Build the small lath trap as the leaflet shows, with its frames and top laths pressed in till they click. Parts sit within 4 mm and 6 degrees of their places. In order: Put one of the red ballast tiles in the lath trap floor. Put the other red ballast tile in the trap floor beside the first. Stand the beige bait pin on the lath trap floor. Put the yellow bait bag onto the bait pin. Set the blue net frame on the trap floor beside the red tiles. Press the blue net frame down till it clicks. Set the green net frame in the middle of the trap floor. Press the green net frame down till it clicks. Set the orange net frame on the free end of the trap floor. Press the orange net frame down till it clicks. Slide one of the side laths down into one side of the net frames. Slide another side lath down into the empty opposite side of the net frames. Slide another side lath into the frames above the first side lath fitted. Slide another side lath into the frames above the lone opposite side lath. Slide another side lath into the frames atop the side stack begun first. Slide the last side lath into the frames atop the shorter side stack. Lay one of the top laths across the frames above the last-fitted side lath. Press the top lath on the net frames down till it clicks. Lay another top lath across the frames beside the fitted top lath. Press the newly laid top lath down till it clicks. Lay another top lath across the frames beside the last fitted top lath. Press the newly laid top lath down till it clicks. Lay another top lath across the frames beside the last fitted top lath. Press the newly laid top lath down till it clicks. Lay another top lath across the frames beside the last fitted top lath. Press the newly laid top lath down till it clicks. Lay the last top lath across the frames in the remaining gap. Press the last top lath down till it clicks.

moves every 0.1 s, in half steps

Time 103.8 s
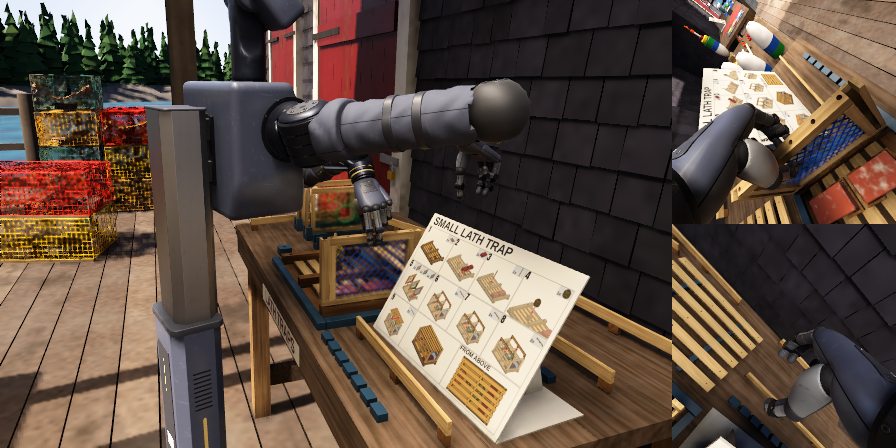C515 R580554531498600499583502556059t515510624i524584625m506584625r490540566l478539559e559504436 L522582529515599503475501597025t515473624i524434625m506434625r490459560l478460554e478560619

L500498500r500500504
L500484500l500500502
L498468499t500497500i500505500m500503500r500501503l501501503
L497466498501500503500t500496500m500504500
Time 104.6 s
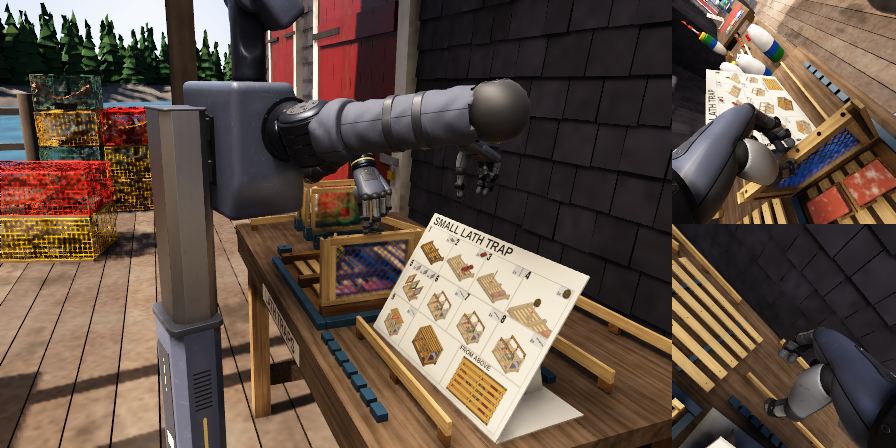C515 R580554531498600499583502556059t515510624i524584625m506584625r490540566l478539559e559504436 L519576528506600502473500596012t515468624i524442625m506440625r490460566l479461560e482556618

L490502493497496512500t500497500i499505500m500505500
L492500497498498506500t500497501i500506500m500505500
L496502499t500496501m500505500
L500508500t500495500m500505500
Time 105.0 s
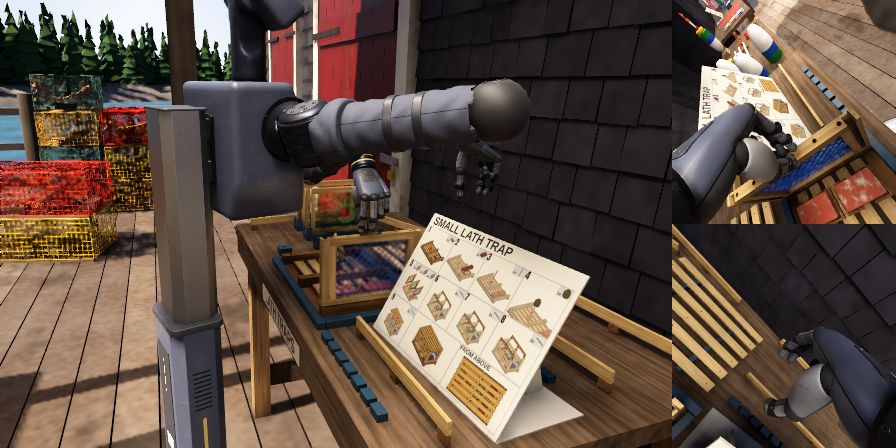C515 R580554531498600499583502556059t515510624i524584625m506584625r490541566l478539559e559504436 L517576527500600500472500596003t515465625i524448626m506446626r490460566l479461560e482557617

L500514500t500494500
L500516500t500494500
L499520502t500495498i499501499m500502499l500499499
L501528503t501490496i499503499m500504498r500500498l500499498
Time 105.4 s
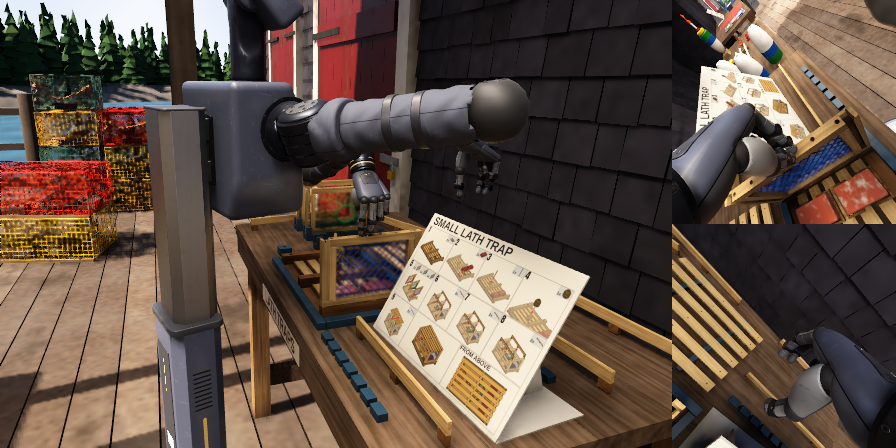C515 R579554531499600499583502556059t515510624i524584625m506584625r490541566l478539559e559504436 L517577526501600499472501596000t515461625i523452625m506451625r490460566l479461559e481558617

L501532503t502484494i498507498m500506497r500500497l501500497
L501532506r500500497l501500497
Lr500500497
Lr500500497l501500498
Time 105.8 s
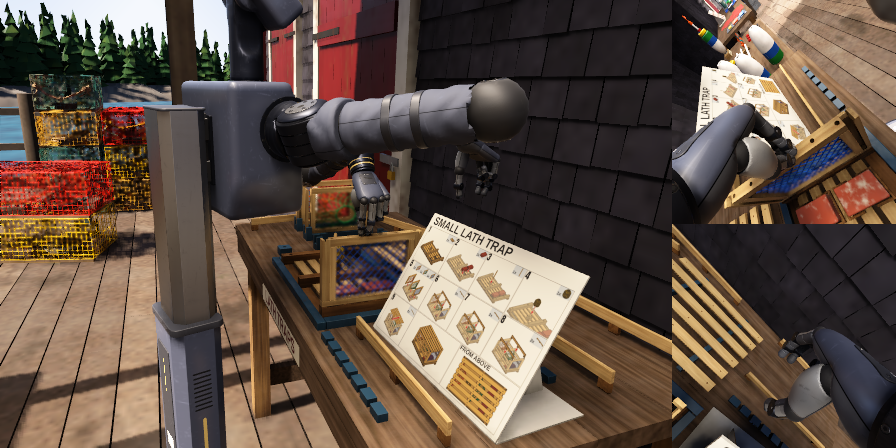C515 R579554531499600499583502556059t515510624i524584625m506584625r490541566l478539559e559504436 L517577526501600499471502596000t514462625i522454624m507453624r490460562l479461556e481558617

Lr500500497l500500498
L501528506
L501516506t502488496i500500499m500499500r500499500l500499500
L502502508t501494498i501494502m500496501r500500502l500500502
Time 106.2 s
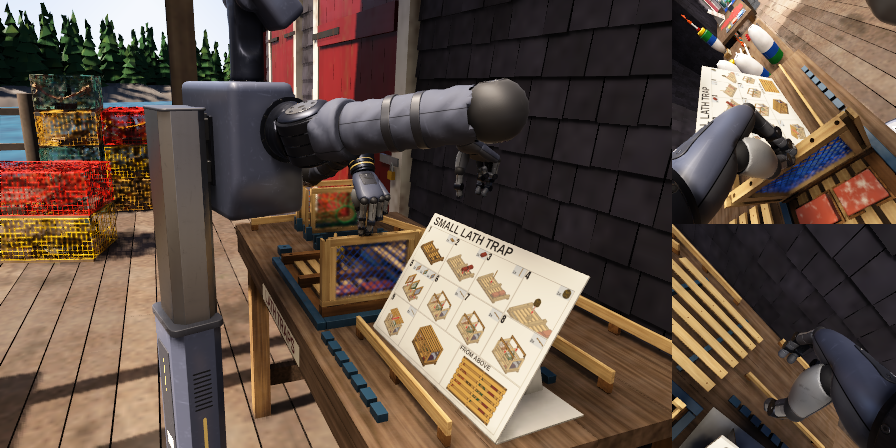C515 R579554531499600499583502556059t515510624i524584625m506584625r490541566l478539559e559504436 L517577526501600499471501596000t514461625i523453625m507453624r490460560l479460554e481558617

L500490522t501507499i502485501m501486501r500499505l500501505
L496480541t500517500i501477501m500479501l500501504
L491482566501500498500i500482500m499482501l500500503
L490494593i499490499r500500502
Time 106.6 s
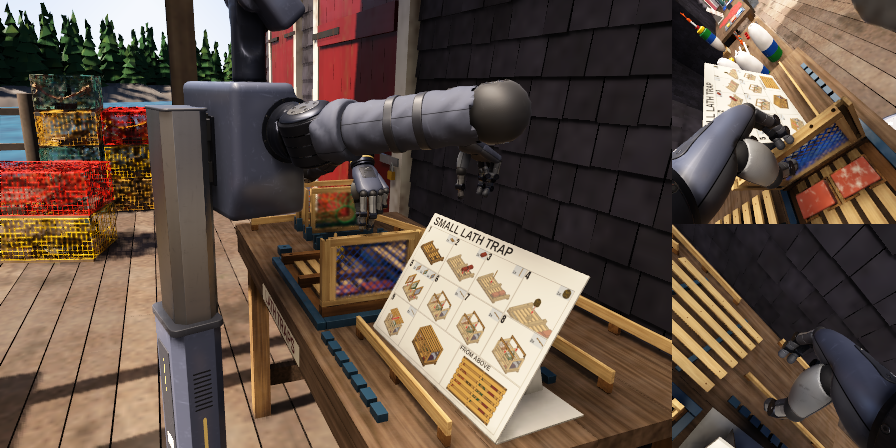C515 R580554531498600499583502556059t515510624i524584625m506584625r490541566l478539559e559504436 L517574535501600500471500596026t515473624i524432626m507432625r490459565l479461559e477556623

L489502604501500498500
L489504604503500499500
L492502601503500499500
L492502601
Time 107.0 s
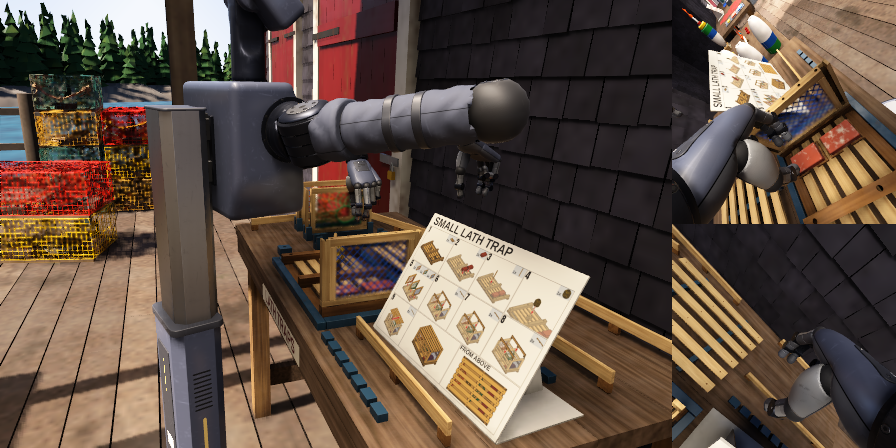C515 R580554531498600499583502556059t515510624i524584625m506584625r490541566l478539559e559504436 L515575558502600501471499596032t515477624i523430625m506429625r490459566l479461559e461554637

L492504601503500499500
L491504603
L491504603501498498500
L491504603501498498500
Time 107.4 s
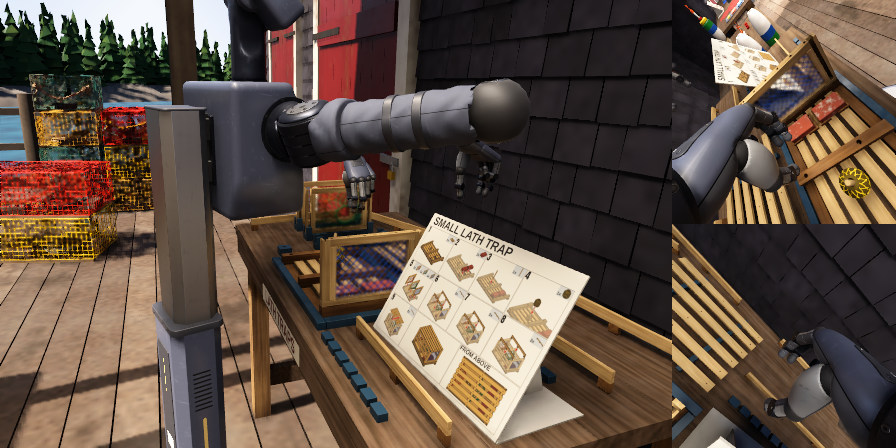C515 R580554531498600499583502556059t515510624i524584625m506584625r490540566l478539559e559504436 L513576581503600502471499596032t515477624i523430625m506429625r490459566l479461559e444550644

L491504603503500499500
L492502601503500499500
L492502601503500499500
L491504603504500498500
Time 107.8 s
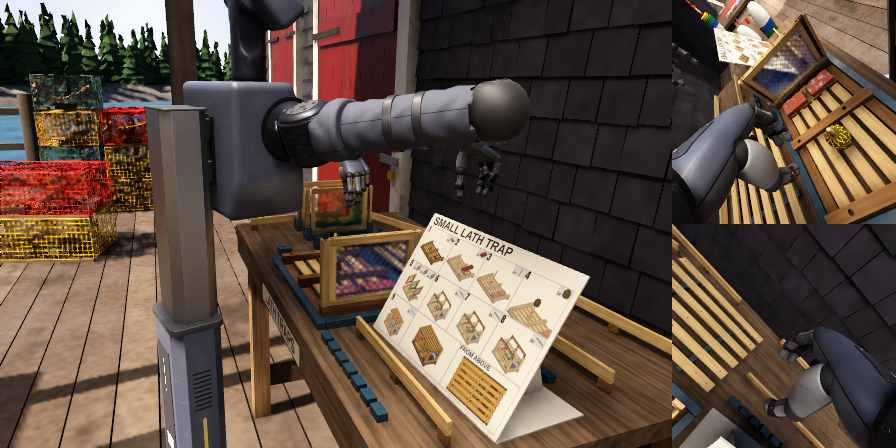C515 R580554531498600499583502556059t515510624i524584625m506584625r490540566l478539559e559504436 L511576604504600504470498595032t515477624i523430625m506429625r490459566l479461559e433547648

L489504601
L492502601501498498500
L492502601
L491504603503500499500
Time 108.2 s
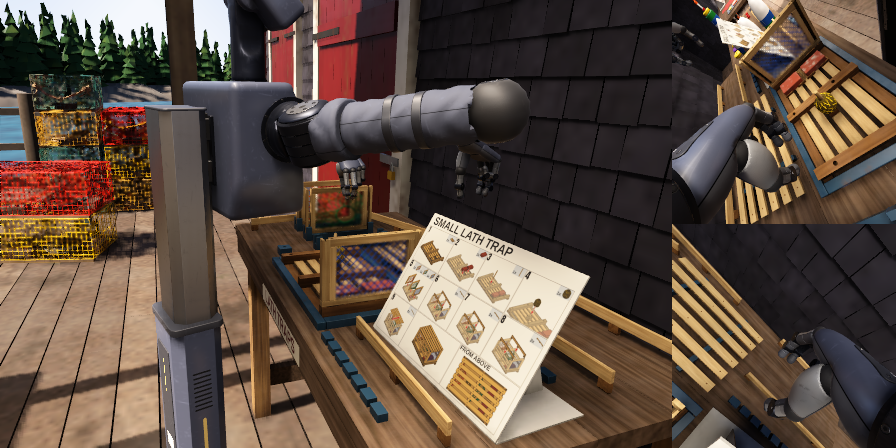C515 R580554531498600499583502556059t515510624i524584625m506584625r490540566l478539559e559504436 L509577627506600504469497595032t515477624i523430625m506429625r490459566l479461559e426544649

L491504603504500498500
L491502598
L493502585e507484505
L495502564503500499500
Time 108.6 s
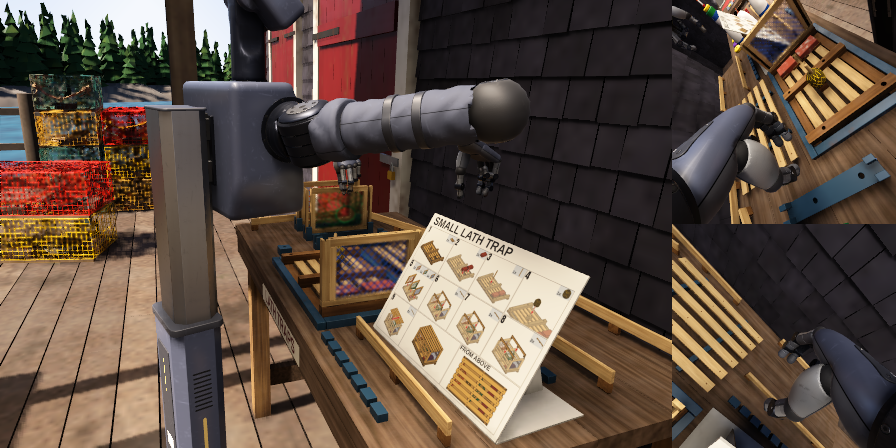C515 R580554531499600499583502556059t515510624i524584625m506584625r490541566l478539559e559504436 L507578648507600505469497595032t515477624i523430625m506429625r490459566l479461559e426541650

L497500537
hold
hold
hold
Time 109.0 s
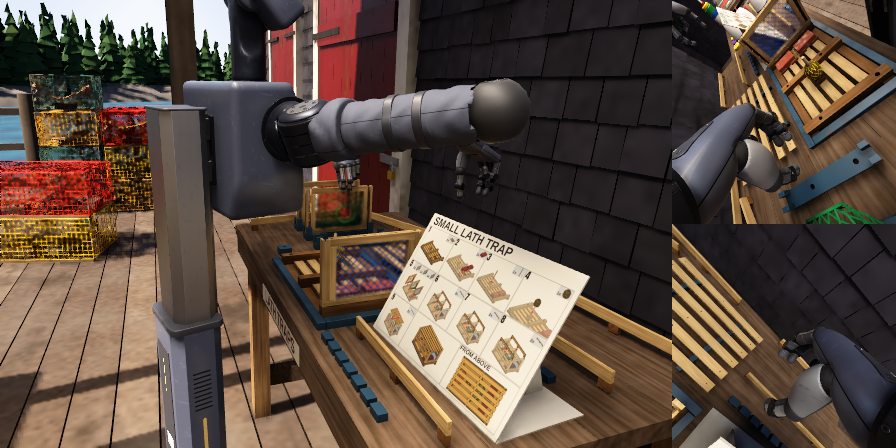C515 R580554531498600499583502556059t515510624i524584625m506584625r490540566l478539559e559504436 L507578653507600507469496595032t515477624i523430625m506429625r490459566l479461559e427540650

hold
Le494480505
Le492466509
Le492462509
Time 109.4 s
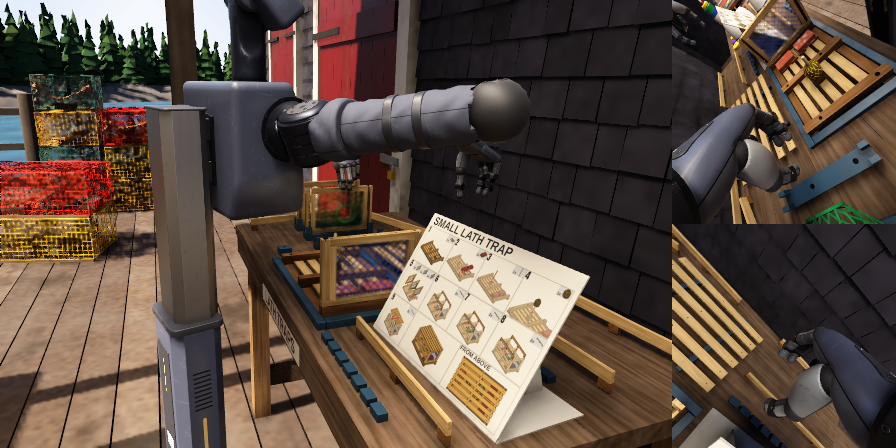C515 R580554531498600499583502556059t515510624i524584625m506584625r490541566l478539559e559504436 L507578653507600507469495595032t515477624i523430625m506429625r490459566l479461559e426537651

Le494460508
Le497460508
Le498462506
Le495466504
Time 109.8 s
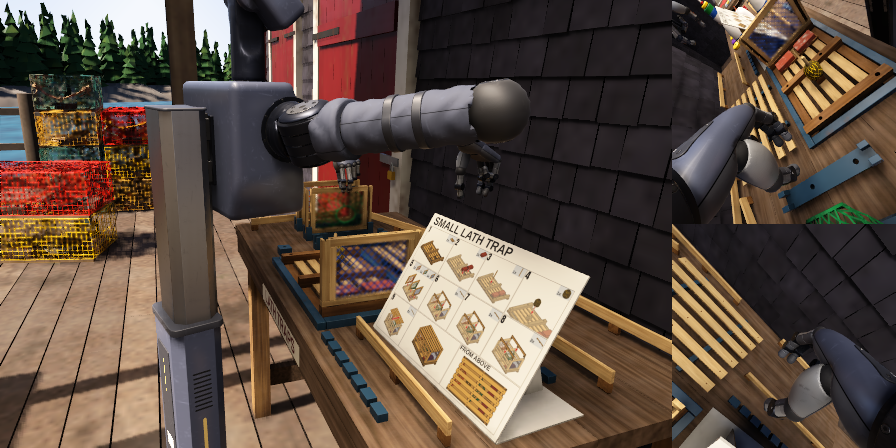C515 R580554531498600499583502556059t515510624i524584625m506584625r490540566l478539559e559504436 L507578652507600507469495595032t515477624i523430625m506429625r490459566l479461559e425528653

Le498464503
Le501464503
Re500502500 L500500500e502462501
Le503464502
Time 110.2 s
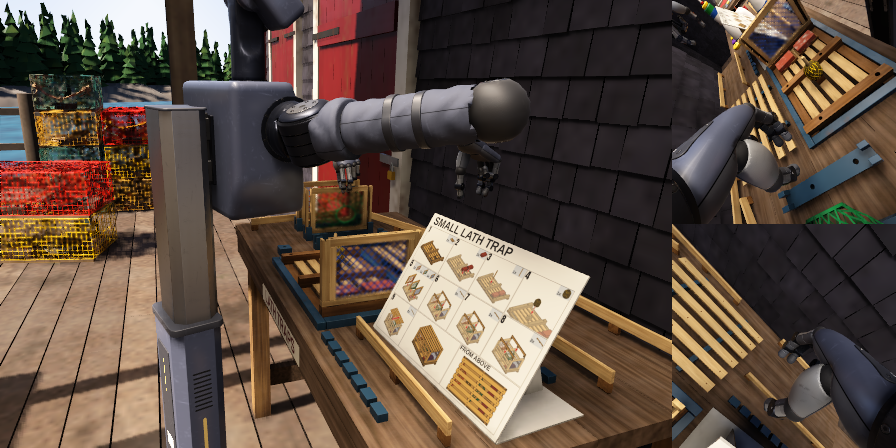C515 R580554531498600499583502556059t515510624i524584625m506584625r490541566l478539559e559504436 L507578652507600507469495595032t515477624i523430625m506429625r490459566l479461559e425520653

Re500500500 Le504464501
Le506464499
Le508464498
Le511464498
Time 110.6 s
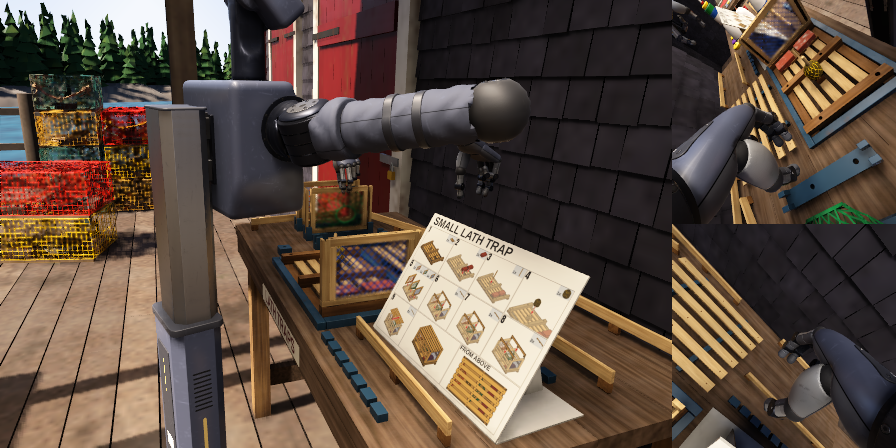C515 R580554531498600499583502556059t515510624i524584625m506584625r490541566l478539559e559504436 L507578653507600507470495595032t515477624i523430625m506429625r490459566l479461559e426512653

Le508462496
Le511462495
Le512472496
hold
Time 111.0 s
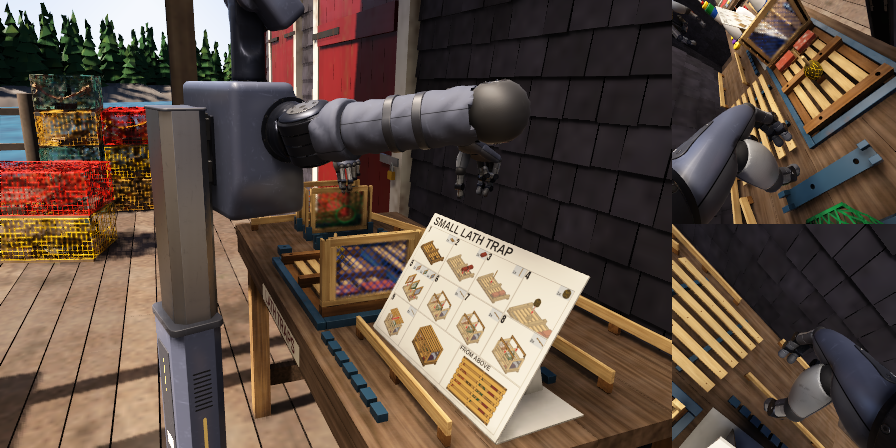C515 R580554531498600499583502556059t515510624i524584625m506584625r490540566l478539559e559504436 L507578653507600507469495595032t515477624i523430625m506429625r490459566l479461559e429505652

hold
hold
L496500531501498498500e498518503
L494502566502498497500e498530503
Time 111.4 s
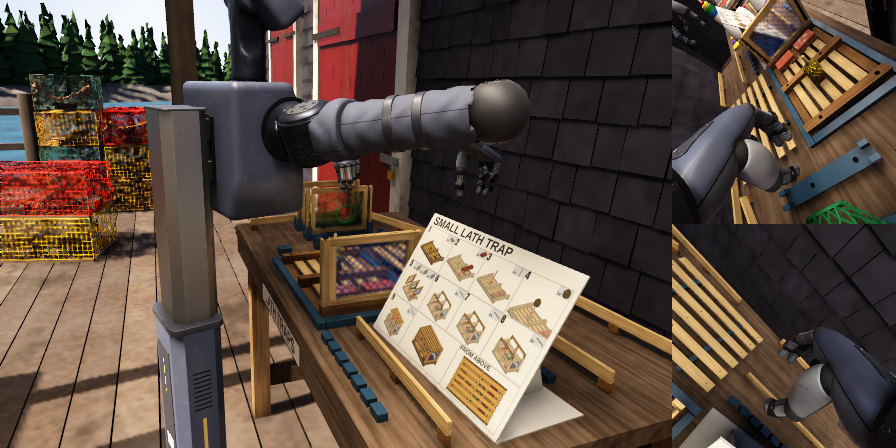C515 R580554531498600499583502556059t515510624i524584625m506584625r490540566l478539559e559504436 L507577655507599507469495595032t515477624i523430625m506429625r490459566l479461559e428506653

L490504590505498496500e509530504
L490504600506498495500
L491504603506498495500
L490502600505498496500
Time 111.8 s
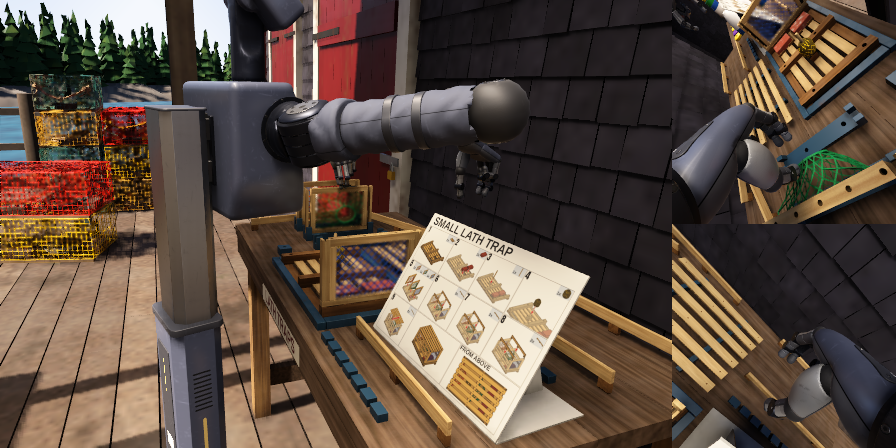C515 R580554531499600499583502556059t515510624i524584625m506584625r490540566l478539559e559505436 L505578676511599511467493594032t515477624i523430625m506429625r490459566l479461559e432512653

L493500585505498496500
L495500564505500496500
L497502537
L499500512
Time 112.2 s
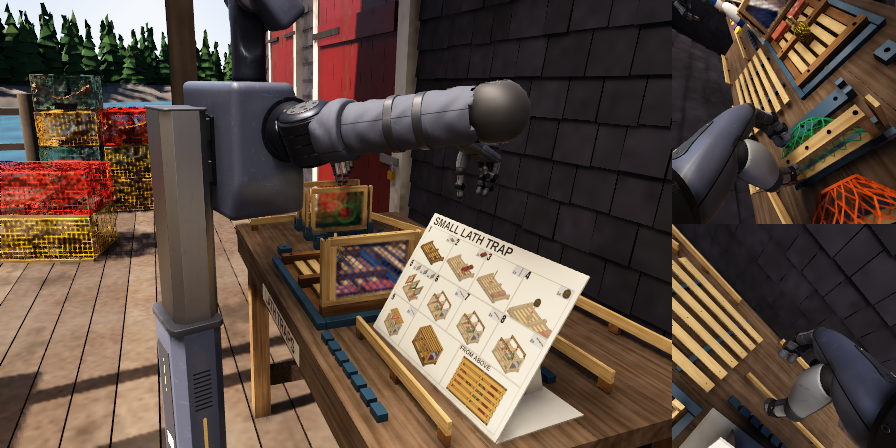C515 R580554531498600499583502556059t515510624i524584625m506584625r490541566l478539559e559505436 L504579691514598513467492594032t515477624i523430625m506429625r490459566l479461559e442516652

hold
hold
L500518500
L500538500
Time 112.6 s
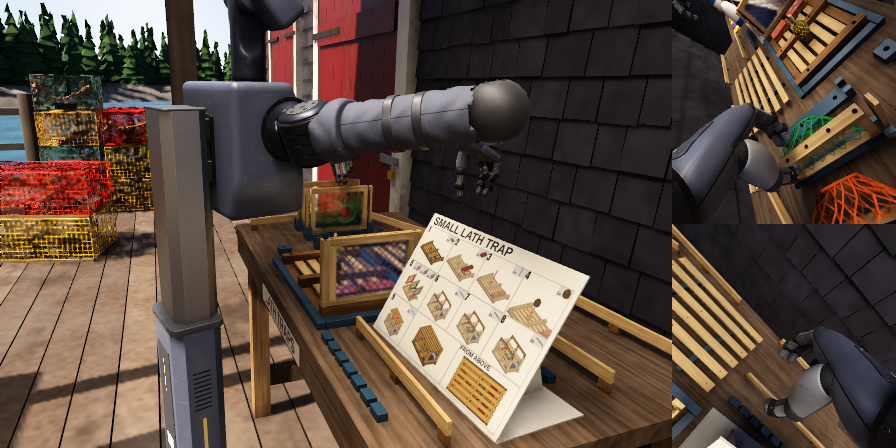C515 R580554531498600499583502556059t515510624i524584625m506584625r490540566l478539559e559504436 L504580691513598514467491594032t515477624i523430625m506429625r490459566l479461559e442517652

L500540500
L499532502
L500516500
L501504498
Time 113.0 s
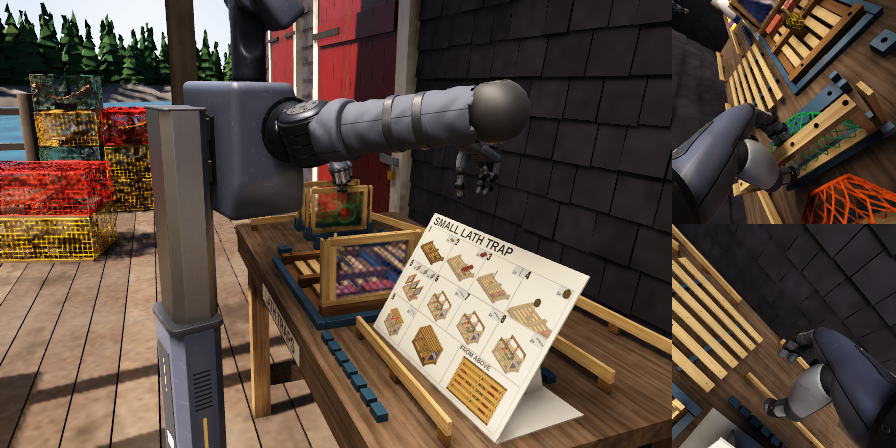C515 R580554531498600499583502556059t515510624i524584625m506584625r490541566l478539559e559505436 L504587691513598514467492594032t515477624i523430625m506429625r490459566l479461559e443520652

hold
Lt500495500i500503501m500505500
Lt500494500
Lt500494500i500504500m500505500
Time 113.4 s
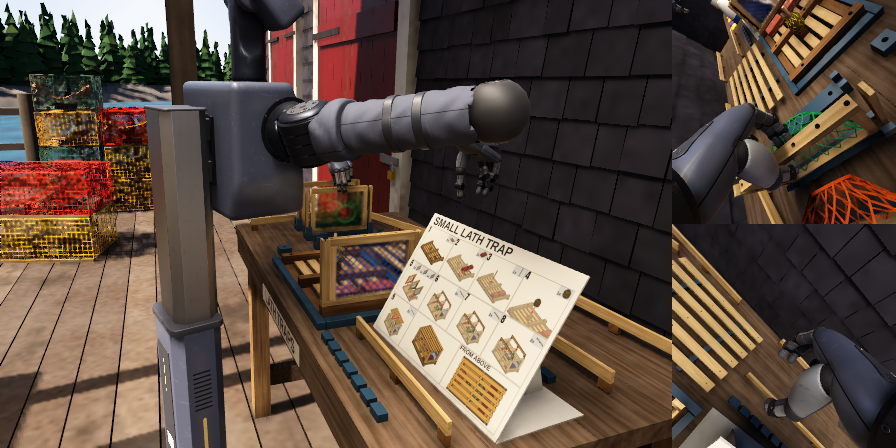C515 R580554531498600499583502556059t515510624i524584625m506584625r490540566l478539559e559505436 L504587691513598514467491594026t515473624i523432626m506433626r490459566l479461559e443520652

Lt500495500i500506500m500505500
Lt500496500i500506500m500505500
Lt500496500i500506500m500506500
Lt500501500i500508500m500506500
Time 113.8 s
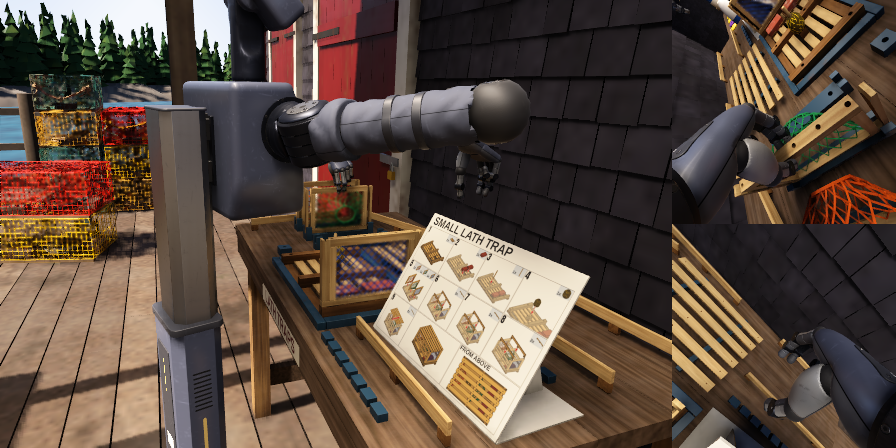C515 R580554531498600499583502556059t515510624i524584625m506584625r490541566l478539559e559504436 L504587691513598514467492594017t515470625i524437626m506439626r490459566l479461559e443520652

Li500508499m500503499
Li500509499m500500499
Li500509498
Lt500495499i500508499m501500500
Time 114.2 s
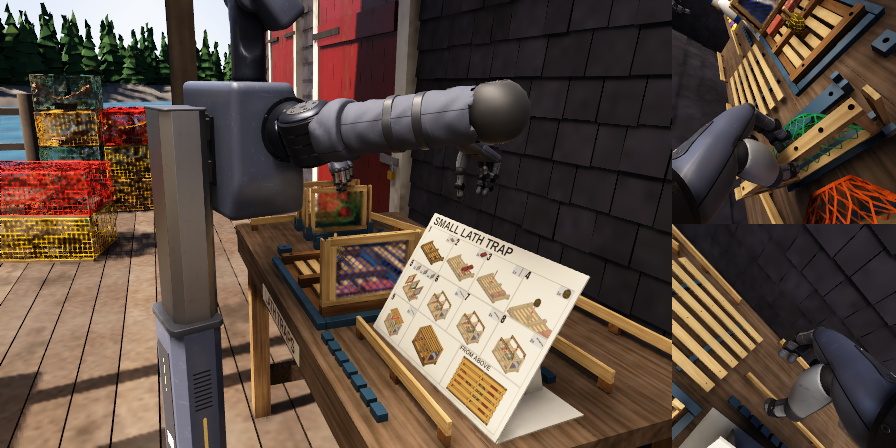C515 R580554531498600499583502556059t515510624i524584625m506584625r490540566l478539559e559504436 L504587691514598513467492594018t515475625i524442627m506441625r490459566l479461559e443520652

Lt500487497i498506497m500504499r500500499l500500499
Lt501479494i497509496m500507497r500500497l501500497
Lt501475492i497512494m499509496
Lr500500497l501499497
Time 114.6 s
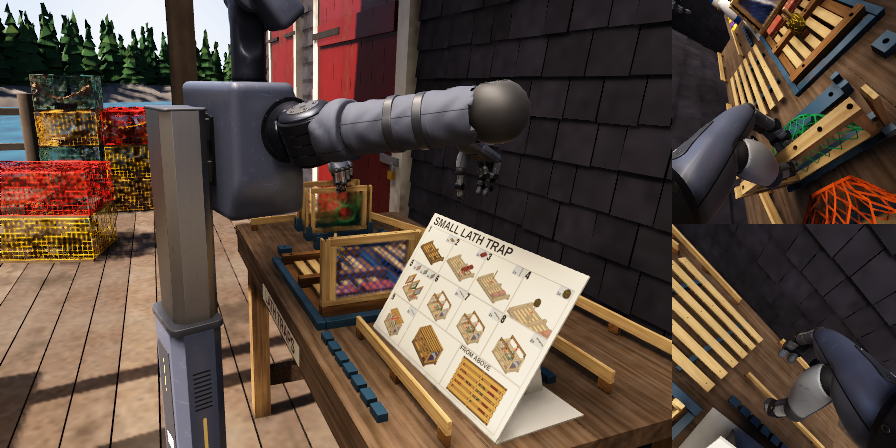C515 R580554531498600499583502556059t515510624i524584625m506584625r490541566l478539559e559505436 L504587691513598513467492594014t515471625i524442626m506443624r490459564l479461557e443520652

Li497514495r500500497l501500498
Ll500500498
Lr500500497l500500498
hold
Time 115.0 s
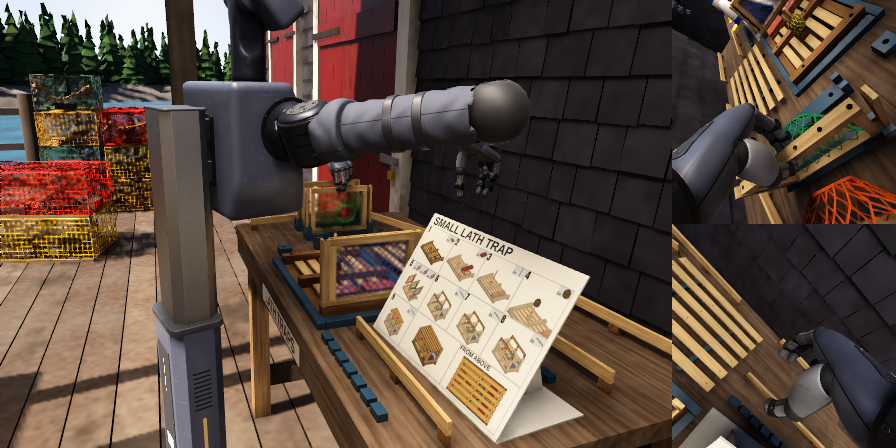C515 R580554531498600499583502556059t515510624i524584625m506584625r490541566l478539559e559505436 L504587690513598513467492594013t515471625i523443626m506443624r491460561l479460554e444520652

L501498503t503478493i498513495r499500497l500499498
L501478503
L500452500
L500436490r500499498l500499498
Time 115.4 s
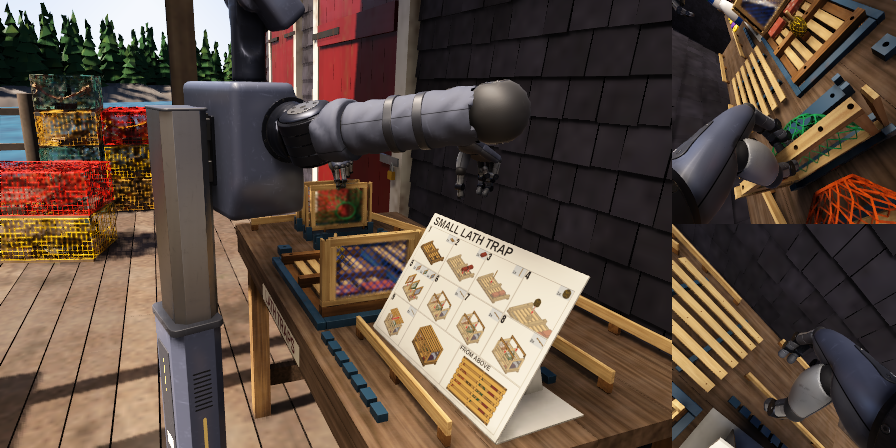C515 R580554531498600499583502556059t515510624i524584625m506584625r490540566l478539559e559505436 L504582691513598513467492594013t516471625i524443626m506443624r490460558l478459552e442518652

L500438476
L501450445
L503464415t502478493m500509496r500498499e427466504
L503470400e428470499
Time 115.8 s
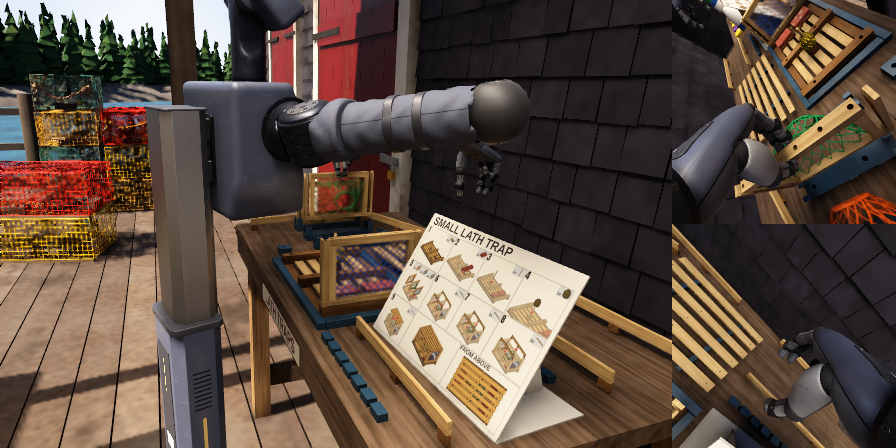C515 R580554531498600499583502556059t515510624i524584625m506584625r490541566l478539559e559505436 L504571680513598514467491594013t515471625i524443626m506443625r490458556l478459551e430511653

L501472396e441482498
L502472397e452486496
L504472399e466486496
L503470400
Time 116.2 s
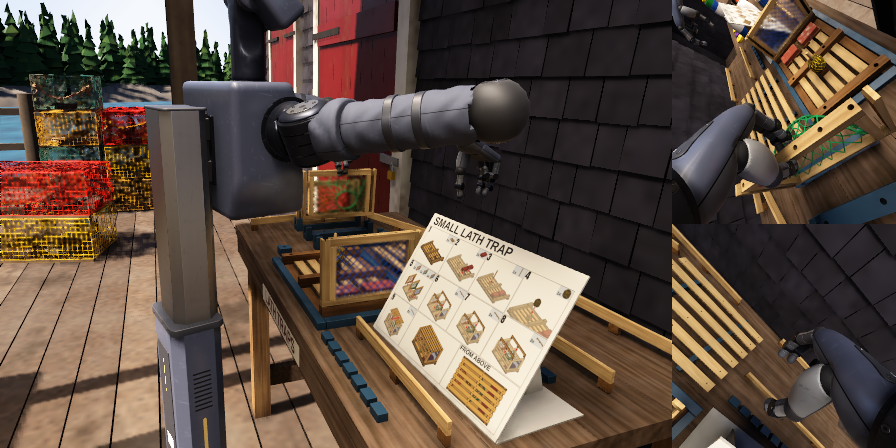C515 R580554531498600499583502556059t515510624i524584625m506584625r490540566l478539559e559504436 L505565657513598514467491594013t515471625i524443626m507443625r490457556l478459551e419507653

L503472400
L503470400
L503470400500500500500e495484497
L503472400e502480497
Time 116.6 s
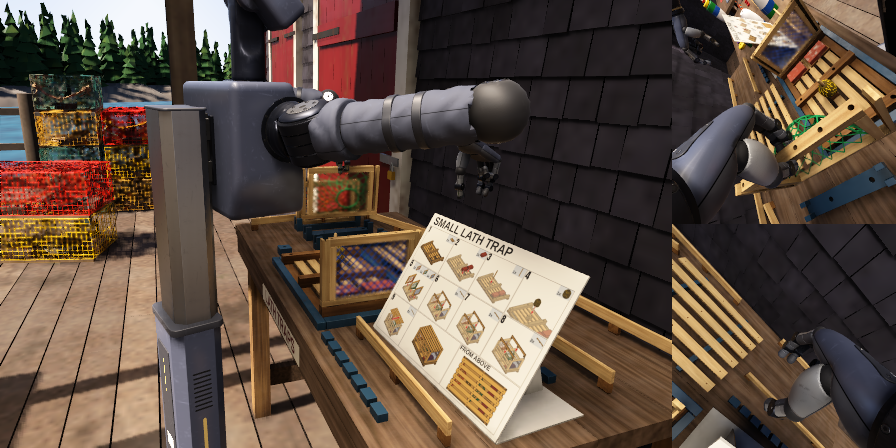C515 R580554531498600499583502556059t515510624i524584625m506584625r490540566l478539559e559504436 L505559635513598514467491594013t515471625i524443626m507443625r490457556l478459551e416504652

L503472400e507480497
L503472400e511480498
L503472400e518478498
L501474399e527474496
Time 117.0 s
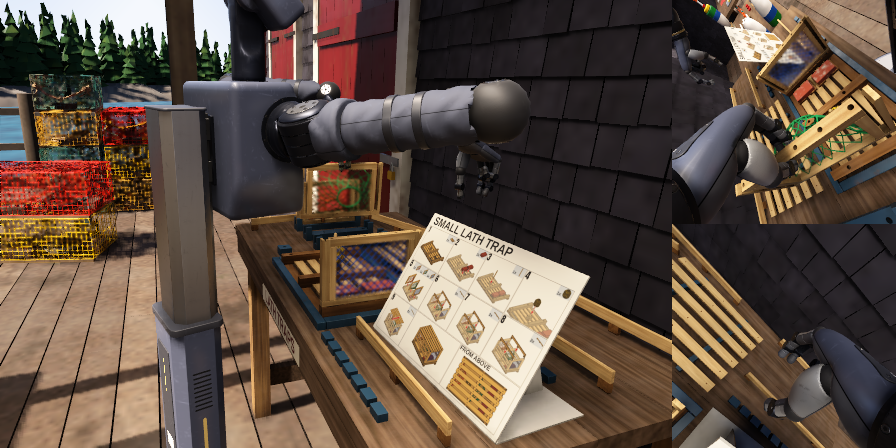C515 R580554531498600499583502556059t515510624i524584625m506584625r490541566l478539559e559504436 L506553613513598515467491594013t515471625i524443626m507443625r490457556l478459551e419499651

L501480399e536468493
L504490399e544466492
L504502399e553468490
L503522403t503478493i497511496m499510495e561472488
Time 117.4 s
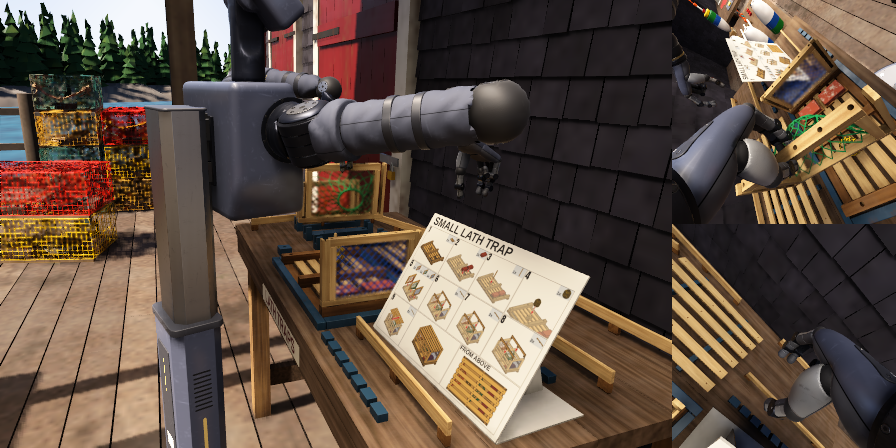C515 R580554531498600499583502556059t515510624i524584625m506584625r490541566l478539559e559505436 L506550590513598515467491594013t515471625i524443626m507443625r490457556l478459551e429492649

L501542413e568480486
L502560433e564490488
L502568455e554500491
L499566473
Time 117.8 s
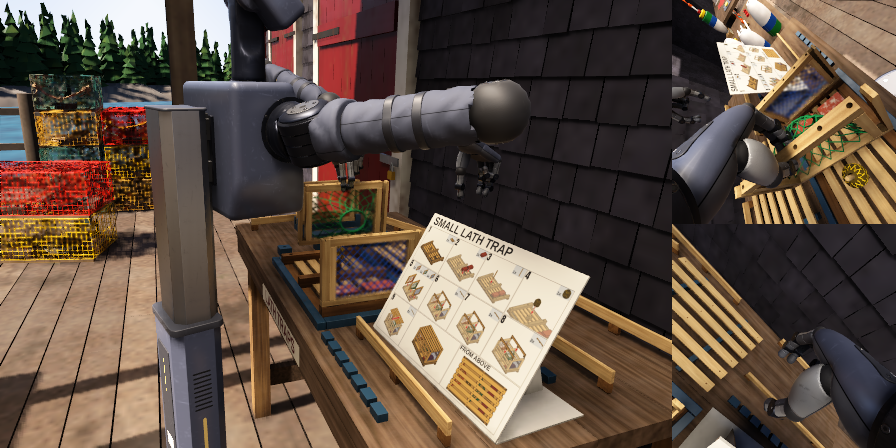C515 R580554531498600499583502556059t515510624i524584625m506584625r490541566l478539559e559504436 L507562575513598514467491594013t515471625i524443626m507443625r490457556l478459551e443489647

L498558484
L500546493
L499534497
L498520499
